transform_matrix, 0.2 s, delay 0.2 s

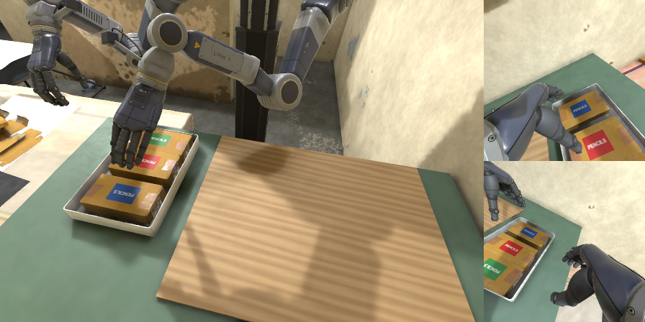R 400 -423 190, 0 26 -97, 100 0 0, 69, tips 15 5 124, 21 89 126, 4 89 125, -12 90 121, -27 90 109. L 531 -185 177, 1 -28 -96, -100 1 -2, 96, tips 15 12 123, 21 -106 124, 4 -106 126, -13 -107 122, -28 -104 103. Base. Camera 868 125 547, -67 -12 -74, -20 98 3
right matrix: 0.001 1.000 0.002 0.400 0.966 -0.001 0.259 -0.423 0.259 0.001 -0.966 0.190; gripper: 0.069; thumb: 0.015 0.005 0.124; index: 0.021 0.089 0.126; middle: 0.004 0.089 0.125; ring: -0.012 0.090 0.121; little: -0.027 0.090 0.109
left matrix: -0.015 -1.000 0.012 0.531 -0.960 0.011 -0.279 -0.185 0.279 -0.016 -0.960 0.177; gripper: 0.096; thumb: 0.015 0.012 0.123; index: 0.021 -0.106 0.124; middle: 0.004 -0.106 0.126; ring: -0.013 -0.107 0.122; little: -0.028 -0.104 0.103
base: 0.000 0.000 0.000

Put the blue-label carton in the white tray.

right matrix: 0.001 1.000 0.001 0.401 0.966 -0.001 0.259 -0.423 0.259 0.001 -0.966 0.189; index: 0.021 0.088 0.126; ring: -0.012 0.089 0.121; little: -0.028 0.091 0.109
left matrix: -0.015 -1.000 0.005 0.528 -0.961 0.013 -0.275 -0.183 0.275 -0.009 -0.961 0.179; thumb: 0.016 0.012 0.123; index: 0.021 -0.105 0.124; middle: 0.004 -0.106 0.125
